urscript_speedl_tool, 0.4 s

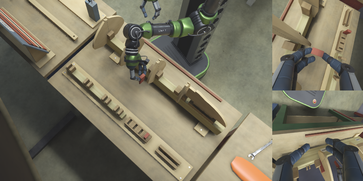R 73 1282 919, 3 81 -58, 84 -33 -43, 41, tips 0 -29 145, 12 29 147, -12 29 146. L 12 1215 515, 30 90 -32, -47 -15 -87, 19, tips 0 18 145, 12 -22 147, -12 -13 144. Base. Camera 1424, -1 94 34, 100 1 0

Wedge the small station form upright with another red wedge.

speedl(in_tool([0.000, 0.000, 0.000, 0.00, 0.00, 0.00]), a=5) # right
rq_move(172) # right
set_thumb([0.000, 0.000, 0.000]) # right
set_index([0.000, 0.000, 0.000]) # right
set_middle([0.000, 0.000, 0.000]) # right
speedl(in_tool([0.065, -0.144, -0.022, 0.05, 0.11, 0.06]), a=5) # left
rq_move(247) # left
set_thumb([0.000, 0.000, 0.000]) # left
set_index([0.000, 0.000, 0.000]) # left
set_middle([0.000, 0.000, 0.000]) # left
set_base([0.000, 0.000, 0.000])
